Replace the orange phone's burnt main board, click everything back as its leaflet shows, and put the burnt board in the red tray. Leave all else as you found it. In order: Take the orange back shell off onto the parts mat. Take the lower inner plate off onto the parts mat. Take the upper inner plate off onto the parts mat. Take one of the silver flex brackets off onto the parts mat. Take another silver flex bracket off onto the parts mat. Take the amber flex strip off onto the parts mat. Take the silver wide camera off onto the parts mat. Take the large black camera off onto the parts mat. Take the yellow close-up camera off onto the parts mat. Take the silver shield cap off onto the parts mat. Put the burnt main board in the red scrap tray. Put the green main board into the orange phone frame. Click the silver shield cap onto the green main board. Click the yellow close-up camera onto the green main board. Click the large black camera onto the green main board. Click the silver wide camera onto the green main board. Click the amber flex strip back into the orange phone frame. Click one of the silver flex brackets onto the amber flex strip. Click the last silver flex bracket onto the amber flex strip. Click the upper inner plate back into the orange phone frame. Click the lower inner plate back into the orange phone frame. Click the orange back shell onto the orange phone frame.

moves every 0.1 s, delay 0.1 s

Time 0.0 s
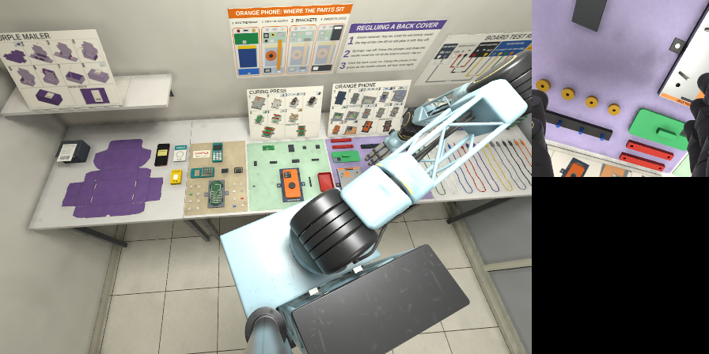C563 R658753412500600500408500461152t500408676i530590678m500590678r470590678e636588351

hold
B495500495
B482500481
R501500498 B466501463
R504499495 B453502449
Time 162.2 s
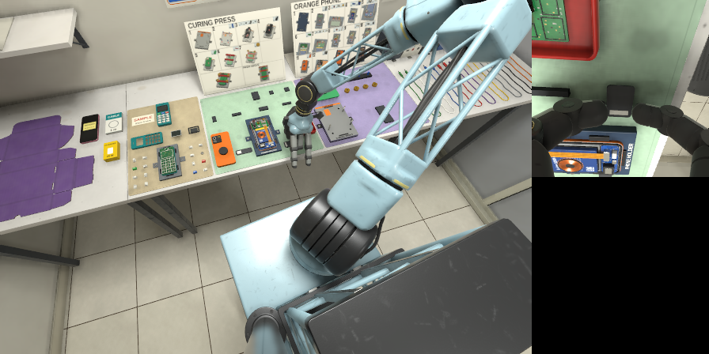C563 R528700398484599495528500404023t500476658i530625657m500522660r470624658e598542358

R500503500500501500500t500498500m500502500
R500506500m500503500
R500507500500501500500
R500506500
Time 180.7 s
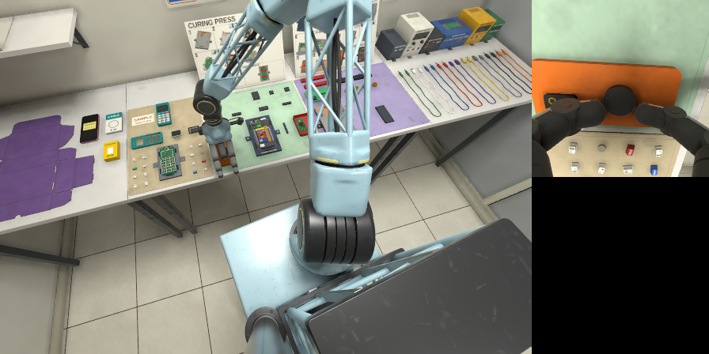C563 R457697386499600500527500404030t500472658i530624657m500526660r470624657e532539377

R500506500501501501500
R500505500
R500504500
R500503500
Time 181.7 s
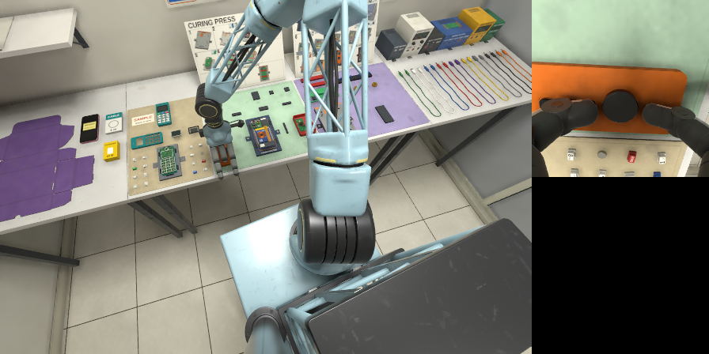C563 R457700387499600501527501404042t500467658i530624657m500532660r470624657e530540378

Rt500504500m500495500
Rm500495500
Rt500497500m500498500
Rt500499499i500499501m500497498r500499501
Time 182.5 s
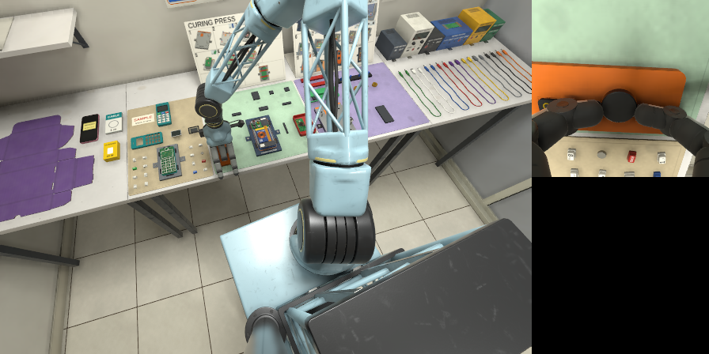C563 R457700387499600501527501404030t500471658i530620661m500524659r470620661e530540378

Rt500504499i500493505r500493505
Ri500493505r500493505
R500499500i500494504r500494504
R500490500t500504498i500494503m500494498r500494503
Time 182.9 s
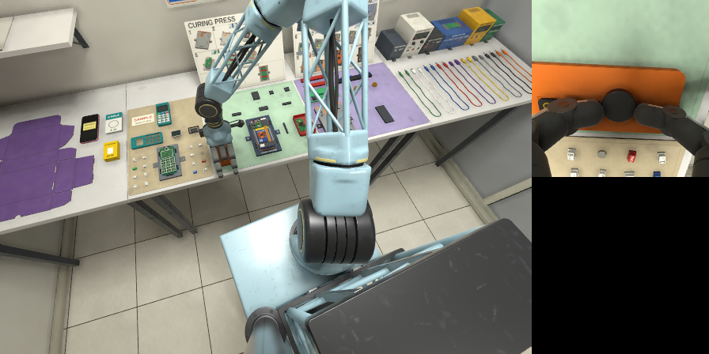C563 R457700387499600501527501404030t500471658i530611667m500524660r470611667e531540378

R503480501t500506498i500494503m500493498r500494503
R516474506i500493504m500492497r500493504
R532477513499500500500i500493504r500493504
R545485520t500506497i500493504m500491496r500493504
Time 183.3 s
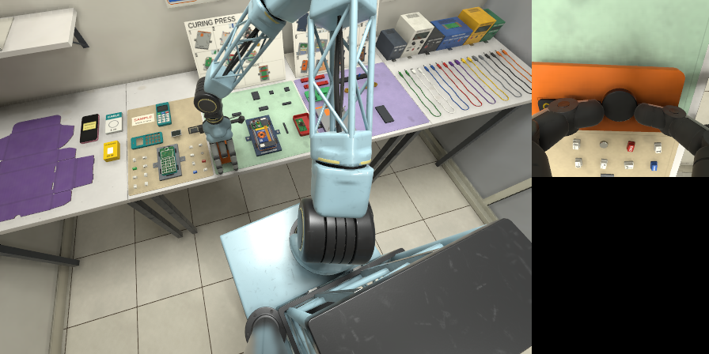C563 R459693387499600501527501404029t500472658i530604672m500524660r470604672e535536375

R552494523499500499500e545497494
R555500524i500496502r500496502
R555501524
R553501523
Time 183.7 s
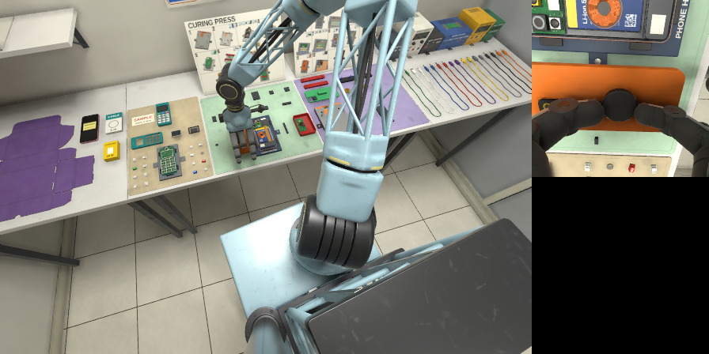C563 R479689396499600500527500404029t500472658i530597675m500524660r470597675e552534371

R549503520
R535509515
R520513509500500499500
R507510503
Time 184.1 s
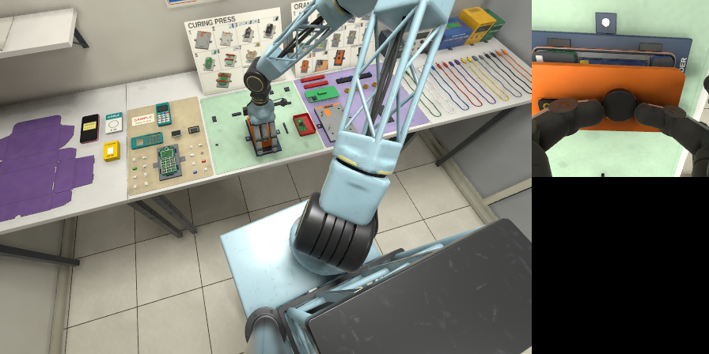C563 R498691404499600500527500404029t500472658i530596676m500524660r470596676e566534369

hold
hold
R500499500
hold
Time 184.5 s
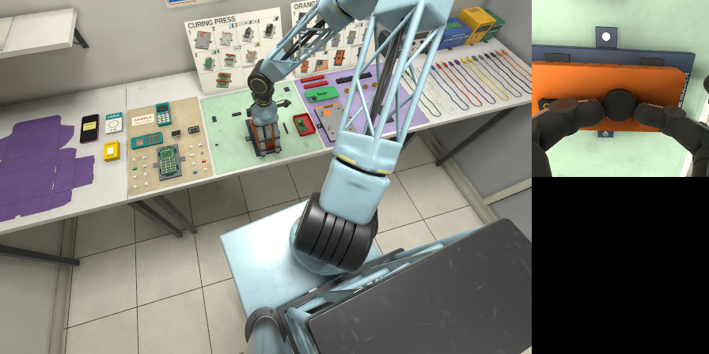C563 R500694405500600500527500404029t500472658i530596676m500524660r470596676e566536370

R500501500
R499503500
R499504500
R500504500
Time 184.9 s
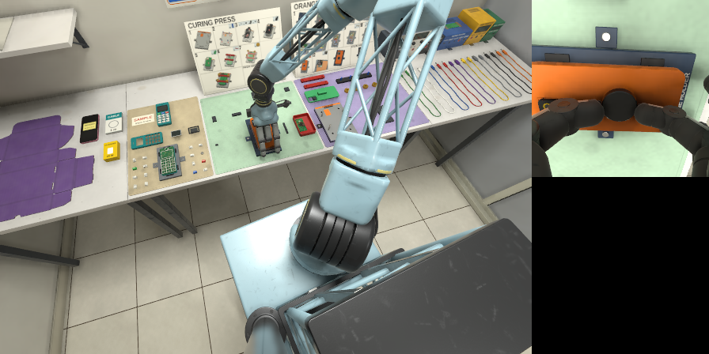C563 R500694405500600500527500404029t500472658i530596676m500524660r470596676e566536370

R500503500
R500502500
R500503500
R500506500
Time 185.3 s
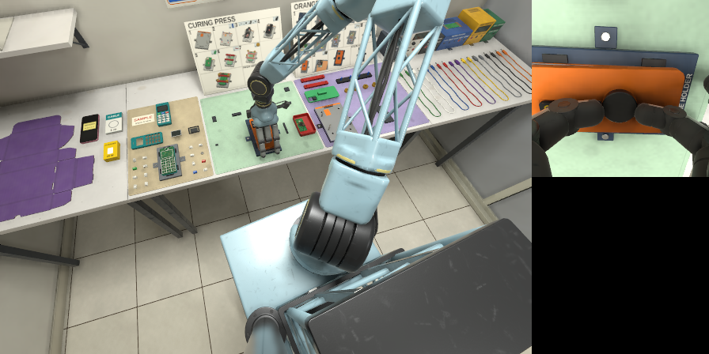C563 R500695405500600500527500404029t500472658i530596676m500525660r470596676e565536371

R500508500500500500500
R500509500
R500511500
R500513500
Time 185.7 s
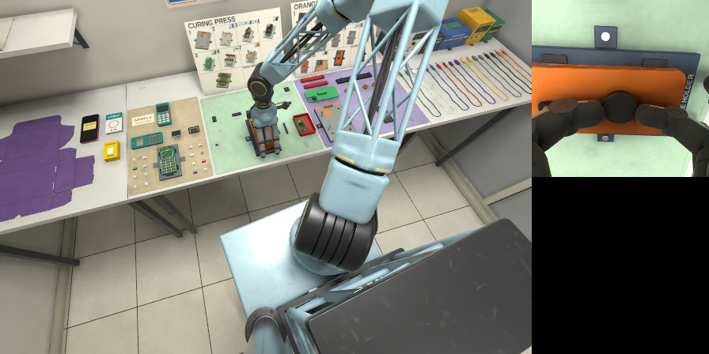C563 R500696405500600500527500404030t500472657i530596676m500525658r470596676e565537372

R500514500
R500513500e501510508
R500513500e501509508
hold
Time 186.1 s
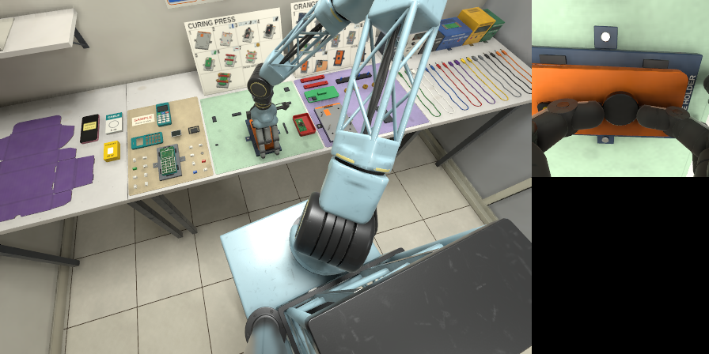C563 R500697405500600500527500404031t500472655i530596676m500526656r470596676e565538373

hold
hold
R500509500t500503501m500494501
R500506500t500500501m500499500
R500503500t500499500m500500501
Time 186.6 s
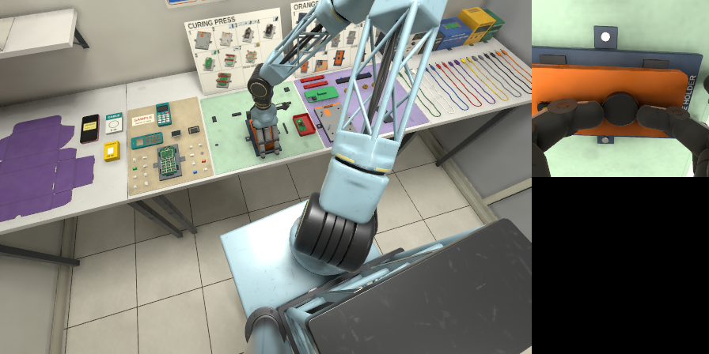C563 R500697405500600500527500404031t500472655i530596676m500526656r470596676e565538373

R500499500m500501500
R500489499t500498500
R500478499t500498500m500502500
R500463500t500493502i500513493m500506504r500513493
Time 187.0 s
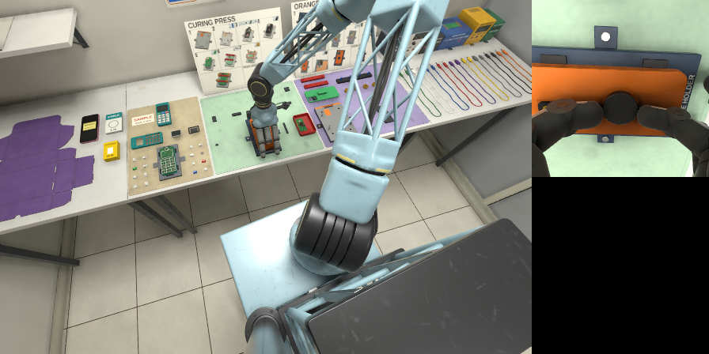C563 R500695405500600500527500404033t500471655i530596676m500527656r470596676e566537371

R502453499t500493504i500517491m500507505r500517491
R505449493i500520488m500506504r500520488
R510455485i500514490r500515490e516474461
R513472480t500498501i500509493m500502501r500509493e514481468
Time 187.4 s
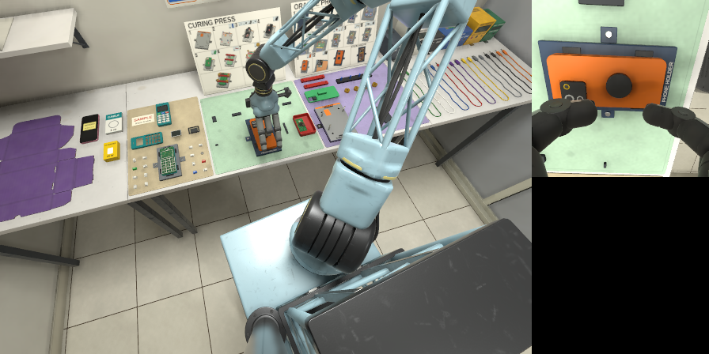C563 R501678404500600501527500404046t500464658i530612667m500533661r470612667e569527359

R514489481i500505496r500505495e510488478
R510499487i500505496r500505496e505494489
Ri500505496r500505496e503498497
Rr500503497
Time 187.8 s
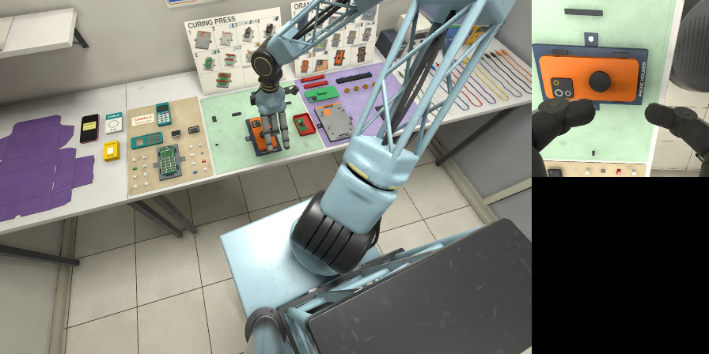C563 R506671397500600501527501404049t500463659i530621660m500535662r470619662e573520349

Rr500503497
Ri500502498r500502498
hold
Ri500503497
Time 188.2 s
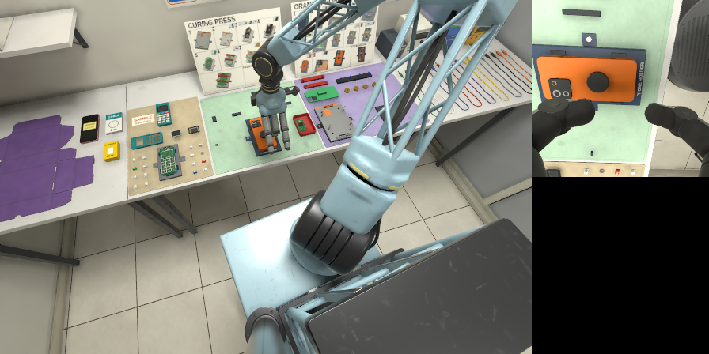C563 R506671397500600500527500404049t500462659i530622659m500535662r470624658e573521349

hold
hold
hold
hold
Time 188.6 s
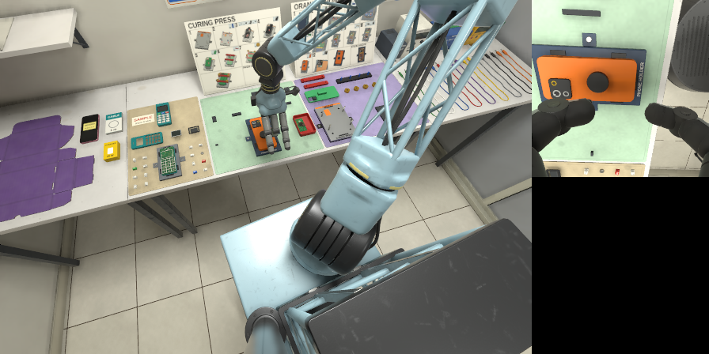C563 R506671397500600500527500404049t500462659i530622659m500535662r470624657e573521349

hold
hold
hold
hold
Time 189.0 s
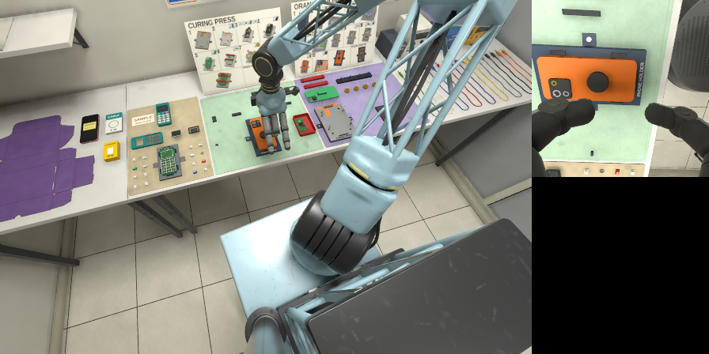C563 R506671397500600500527500404049t500462659i530622659m500535662r470624657e573521349

done
